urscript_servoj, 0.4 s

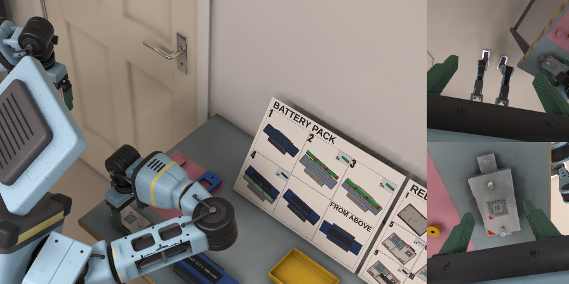R joints 134 51 -100 130 -84 85 6, 394 -198 897, 0 0 -100, -95 30 0, 72. L joints 144 16 -72 83 -69 115 -104, 466 60 1155, 0 0 -100, 0 -100 0, 110. Torso joints 353. Base. Camera -590 -871 2437, 63 27 -73, 42 -91 2
servoj([2.3347, 0.8875, -1.7524, 2.2710, -1.4676, 1.4761, 0.0983]) # right
rq_move(87) # right
servoj([2.5139, 0.2847, -1.2603, 1.4566, -1.1978, 2.0109, -1.8234]) # left
rq_move(0) # left
set_torso([0.353])
set_base([0.000, 0.000, 0.0000])

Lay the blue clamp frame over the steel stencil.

servoj([2.3649, 0.8901, -1.7192, 2.2621, -1.4165, 1.5098, 0.0786]) # right
